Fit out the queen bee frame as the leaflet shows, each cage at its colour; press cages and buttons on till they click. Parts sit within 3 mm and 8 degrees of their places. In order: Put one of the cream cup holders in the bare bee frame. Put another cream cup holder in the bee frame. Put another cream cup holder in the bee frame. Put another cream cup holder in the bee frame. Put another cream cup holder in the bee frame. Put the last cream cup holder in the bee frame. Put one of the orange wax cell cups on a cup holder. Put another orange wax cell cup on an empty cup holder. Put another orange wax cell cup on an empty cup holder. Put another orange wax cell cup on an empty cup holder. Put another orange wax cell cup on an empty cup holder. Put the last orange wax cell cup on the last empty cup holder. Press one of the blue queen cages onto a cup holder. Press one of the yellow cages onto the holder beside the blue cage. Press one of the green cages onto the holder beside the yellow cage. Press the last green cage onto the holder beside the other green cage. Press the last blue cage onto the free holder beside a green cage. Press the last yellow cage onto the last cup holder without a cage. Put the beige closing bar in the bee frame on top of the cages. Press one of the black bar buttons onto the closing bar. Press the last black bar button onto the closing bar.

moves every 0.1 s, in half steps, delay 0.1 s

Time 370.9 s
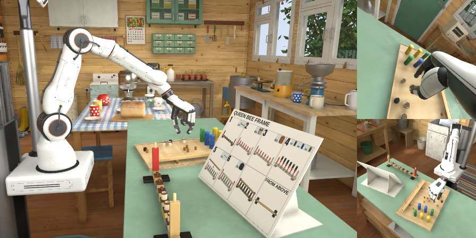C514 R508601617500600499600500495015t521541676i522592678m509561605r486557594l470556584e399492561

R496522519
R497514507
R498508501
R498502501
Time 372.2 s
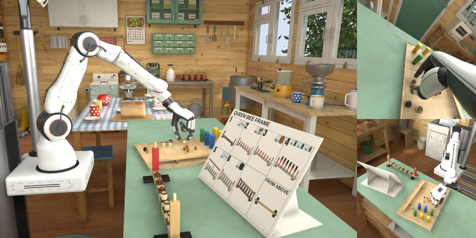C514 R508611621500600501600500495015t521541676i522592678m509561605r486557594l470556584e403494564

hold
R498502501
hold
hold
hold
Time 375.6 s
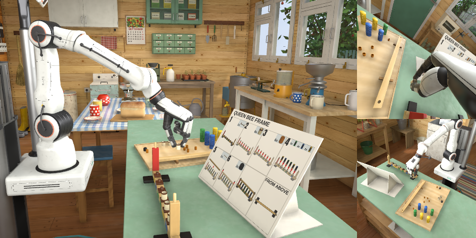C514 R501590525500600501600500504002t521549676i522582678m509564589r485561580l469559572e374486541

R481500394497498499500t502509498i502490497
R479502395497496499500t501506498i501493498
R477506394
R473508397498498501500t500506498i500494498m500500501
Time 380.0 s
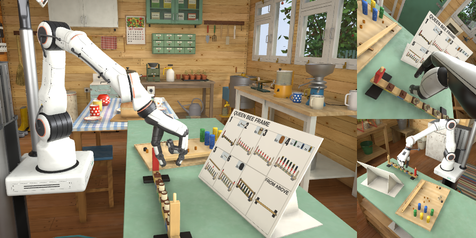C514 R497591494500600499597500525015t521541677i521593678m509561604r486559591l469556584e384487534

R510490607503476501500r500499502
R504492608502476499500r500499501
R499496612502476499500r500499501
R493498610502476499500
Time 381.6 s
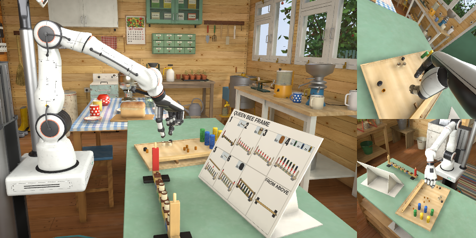C514 R486594587500600498557501582015t521541677i521593678m509561605r486557594l470556585e379486542

R481532594503480501500
R485536578503484501500
R489534558503488498500
R493530535503492498500
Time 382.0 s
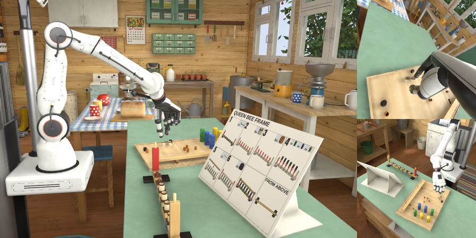C514 R483601605500600498545502589015t521541677i521593678m509561605r486557594l470556585e386487545

R496526517
R497516507
R499508503
hold
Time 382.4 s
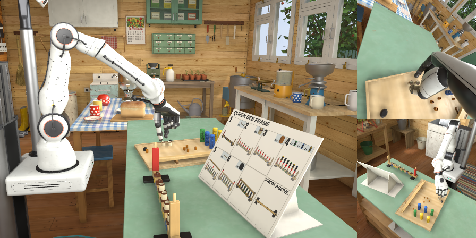C514 R482605609501600499542500591015t521541677i521593678m509561605r486557594l470556585e389488547

hold
hold
hold
hold
R497510502
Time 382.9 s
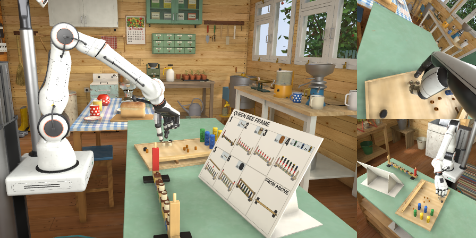C514 R482606609501600500543500590015t521541677i521593678m509561605r486557594l470556585e389488547

R495522503501498502500
R495526503
R498522501
R497516499
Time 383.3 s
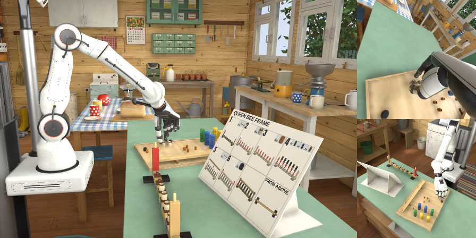C514 R482610609500600500542500591015t521541677i521593678m509561605r486557594l470556585e392488548

R498512501
hold
hold
R497500502
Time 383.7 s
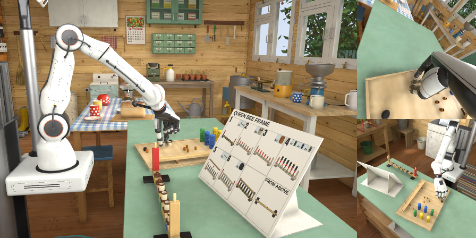C514 R482612609500600500542500591015t521541677i521593678m509561605r486557594l470556585e393488548

hold
Rt500503500i500496500
Rt500505500i501494500
R498500501i501493500
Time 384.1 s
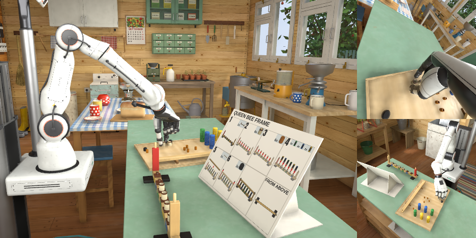C514 R482612609500600500542500591011t522543677i522590679m509561605r486557594l470556585e392488548

Rt500504500i501493500
Rt500504500
R498500501500502500500t500504500
Rt500508498i501490497m500500499r500500499l500500498
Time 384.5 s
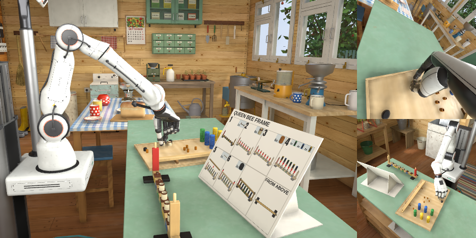C514 R482612609500600500542500591004t522547677i523584679m509561605r486557594l470556585e392488548

Rt501514495i502483494m500500495r500500496l501500496
R498498501t501512496i502485495r500500496
R498486501i502488496m500500495r500500496l501501496
R500472496i502489497m500500495r500500496l501501496
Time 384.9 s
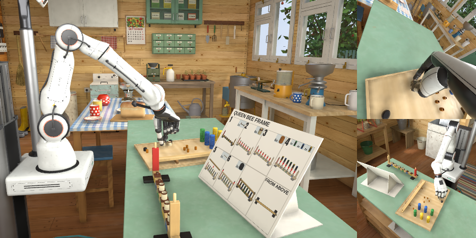C514 R482611609500600501543500590002t521548676i523581678m509562600r486557589l470556581e392488548

R500462477499504498500r500500496
R505456455500508500500m500500496r500501496l500501497
R509452431500512500500t502510498i501490497m500500496r500501496l500501497
R515456415498514501500t502509498i501492497m500500496r500501496l500501497
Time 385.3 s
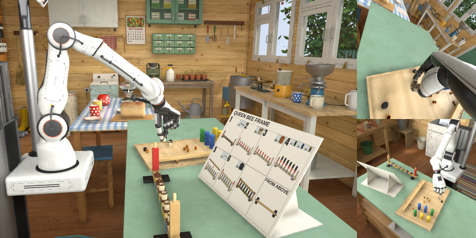C514 R483602599501600501547499588002t521548676i523581678m509562595r486557584l470558576e384487544

R518460404498516501500t502507499i501493498m500500496r499501496l500501497
R520464400497516502500t502506499i501495499m500501497r499502498
R521470397497516502500t501505499i500496499m500501500r499502500l500500501
R524474395497516502500t501504499i500497499m500500503r500501502l501499502
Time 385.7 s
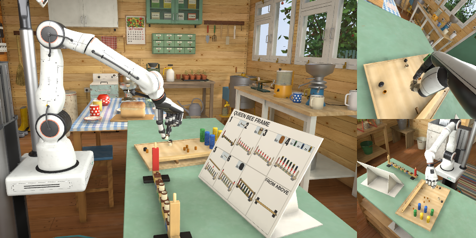C514 R488594578500600501558499582004t521547677i523582679m510563591r486559581l469559574e379486541

R523476394496516500500t501503499i500497499m500499505r500500504l501499504
R523478394497516499500t501502499m499499506r500499505l501499504
R520480393497516499500i500498499m499500505r500499504l501499504
R518484392497516502500m500500504r500499504l500499503
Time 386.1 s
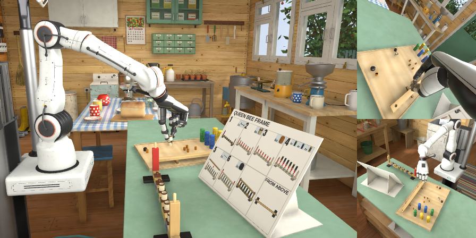C514 R494589555501600501567498574004t522547677i522582679m509562598r486558587l470557579e379486540

R516486393497516502500t500504499i500497499m500500503l500499502
R512490391497518502500t500507498i501494498m500500501r500500501
R506492393496518500500t501510497i502490497m500501497r500501497l501501497
R501496391496516500500t501512497i502488497m500500496r500501496
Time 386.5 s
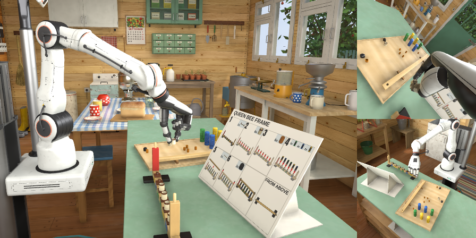C514 R497586531500600501576499565003t522548676i523582678m509562599r486558588l469556580e382486538

R493498391497516499500t502513496i502487496m500500496r500501496l501501497
R486502391498516501500m500500496r500501496l500501497
R477508394498516501500t501511497i501490496m500500496r499501496l500501497
R470516396496516500500t501509498i501491497m500500496r499501496l500501497
